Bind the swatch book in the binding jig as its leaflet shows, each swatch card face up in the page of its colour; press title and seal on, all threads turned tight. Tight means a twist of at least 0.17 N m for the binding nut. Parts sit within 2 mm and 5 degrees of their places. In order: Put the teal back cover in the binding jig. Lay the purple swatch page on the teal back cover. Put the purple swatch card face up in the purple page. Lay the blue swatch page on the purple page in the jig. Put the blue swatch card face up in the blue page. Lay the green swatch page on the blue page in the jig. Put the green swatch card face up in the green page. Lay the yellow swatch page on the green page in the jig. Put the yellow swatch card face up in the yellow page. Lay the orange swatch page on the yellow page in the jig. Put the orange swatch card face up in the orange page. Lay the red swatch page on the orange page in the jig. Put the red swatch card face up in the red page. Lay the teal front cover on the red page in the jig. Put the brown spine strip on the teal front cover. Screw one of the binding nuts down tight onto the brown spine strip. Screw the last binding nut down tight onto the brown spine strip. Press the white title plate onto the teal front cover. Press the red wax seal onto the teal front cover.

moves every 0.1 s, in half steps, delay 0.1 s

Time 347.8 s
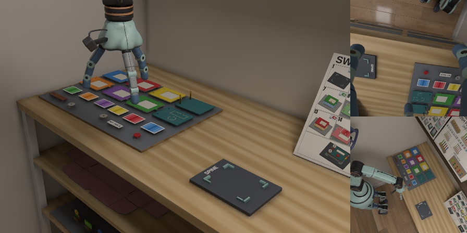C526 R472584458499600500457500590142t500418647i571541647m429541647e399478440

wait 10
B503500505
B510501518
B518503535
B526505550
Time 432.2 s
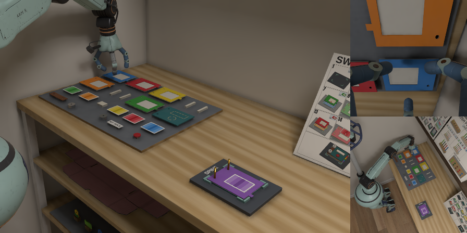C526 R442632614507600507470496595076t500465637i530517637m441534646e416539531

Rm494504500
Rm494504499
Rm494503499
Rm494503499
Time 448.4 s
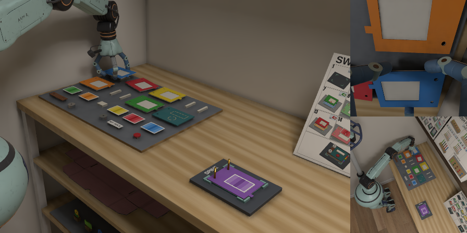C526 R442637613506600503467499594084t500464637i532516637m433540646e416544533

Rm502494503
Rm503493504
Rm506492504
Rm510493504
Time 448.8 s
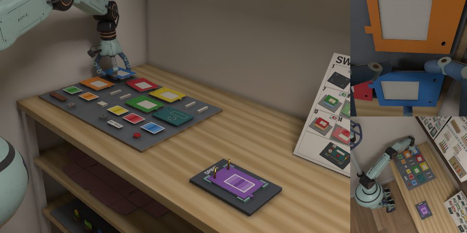C526 R442637613506600503467499594085t500464637i531517637m430538647e416544533

R500498500m509496502
R500494500
R500494500
R500494500
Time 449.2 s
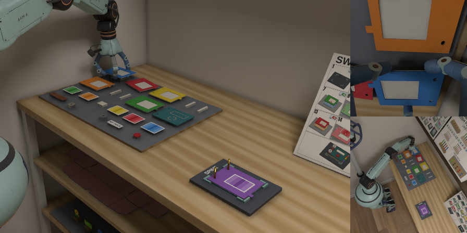C526 R443636613506600503467499594085t500463637i532516637m432538647e416544533

hold
hold
hold
R500498500
R500492500
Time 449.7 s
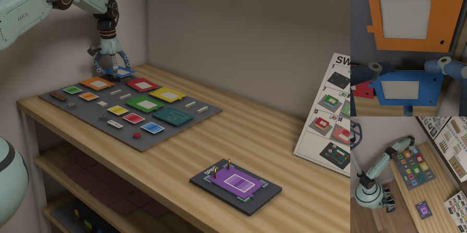C526 R443635613506600503467499594085t500463637i532516637m432538647e416544533

R501486498
R501480496
R508468486
R517458469
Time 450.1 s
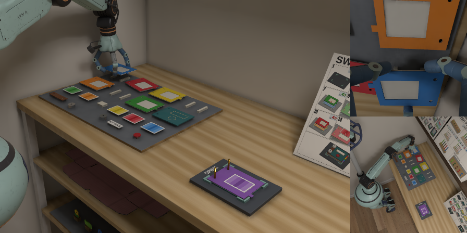C526 R443632612506600503467499594085t500463637i532516637m432538647e416541532

R530466444
R540484420500502500500
R548496407
R548498405
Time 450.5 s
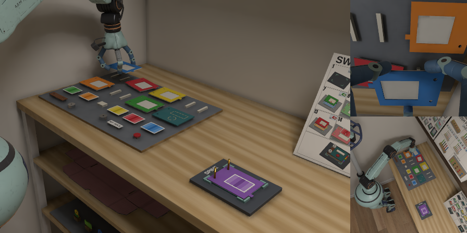C526 R450626599506600504467499594085t500463637i532516637m432538647e420526525

R548500405
R548500405498502499500
R549500403
R548500405
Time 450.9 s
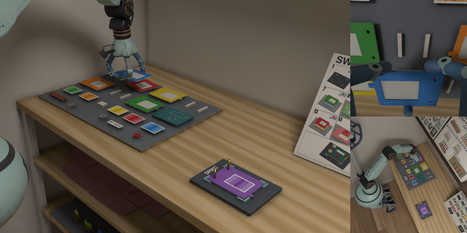C526 R461626578506600504468499595085t500463637i532516637m432538647e425513514

R551500404
R551500404500502500500
R548500405
R549498403498502499500
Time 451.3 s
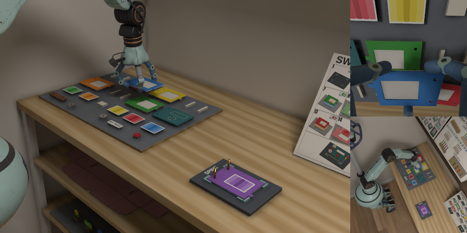C526 R472626557506600504469498595085t500463637i532516637m432538647e431505504

R549498403
R548500405
R551500404498502499500
R550500406
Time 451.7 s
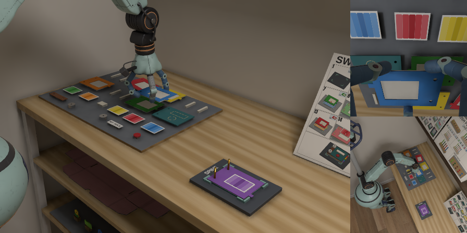C526 R483626536506600504470498595085t500463637i532516637m432538647e436500494

R549500403
R549500403498502499500
R548500405
R548500405
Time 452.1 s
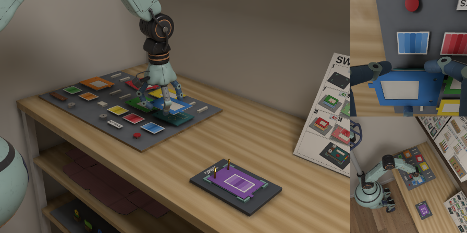C526 R495626515506600504471498596085t500463637i532516637m432538647e441498484

R549500403500502500500
R548500405
R551500404
R548500405499502498500
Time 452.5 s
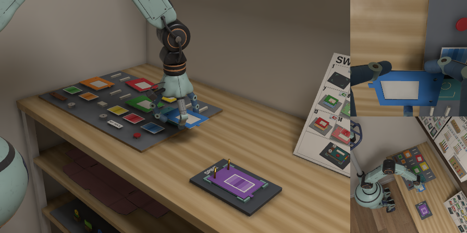C526 R506626494506600504472497596085t500463637i532516637m432538647e446498475

R549500403
R548500405498502499500
R549500403
R549502403
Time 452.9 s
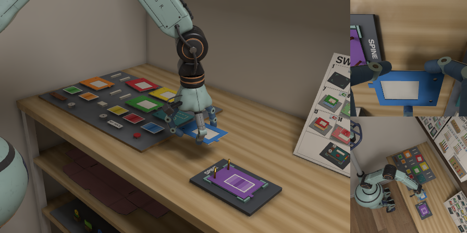C526 R517626473506600504473498596085t500463637i532516637m432538647e452500465

R549500403
R548500407498502499500
R544500415
R539500426
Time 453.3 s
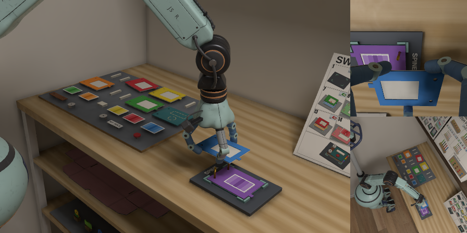C526 R528626452506600504474498596085t500463637i532516637m432538647e459505455

R530500442501502498500
R522500458
R510500480
R502500494
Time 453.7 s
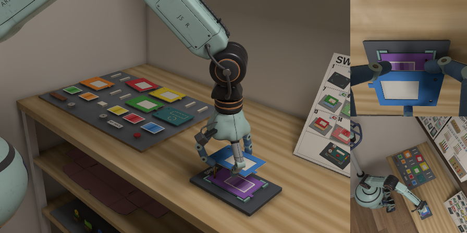C526 R534626441507600504474497597085t500463637i532516637m432538647e462509448

R500500500
hold
hold
R501512502
R501522502498500499500
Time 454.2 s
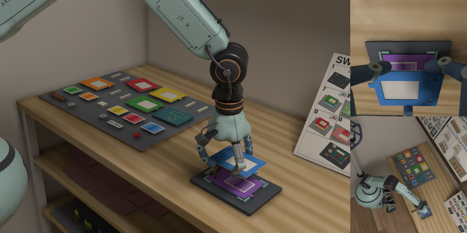C526 R534626441507600504474498597085t500463637i532516637m432538647e462509447

R503526503
R504522501
R502512501
hold
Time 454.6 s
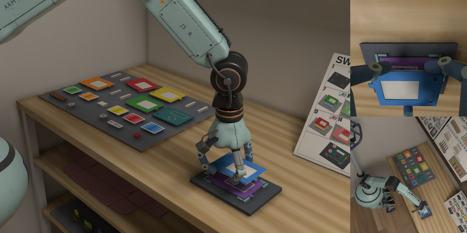C526 R534632441507600503474499597085t500463637i532516637m432538647e465512448

hold
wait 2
R499502498
R499504498
R500508500
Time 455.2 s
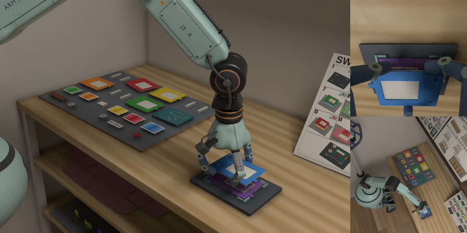C526 R534632441507600503474499597085t500463637i532516637m432538647e465512448

R500508500
R500510500
R500514500
R500520500
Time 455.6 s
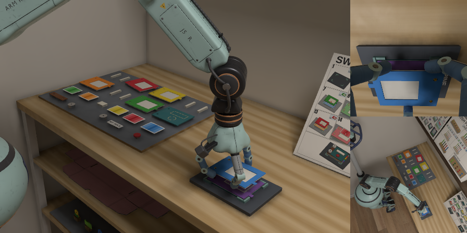C526 R534634441507600503474499597085t500463637i532516637m432538647e465513448

R500524500
R500524500
R500518500
R500508500500502500500
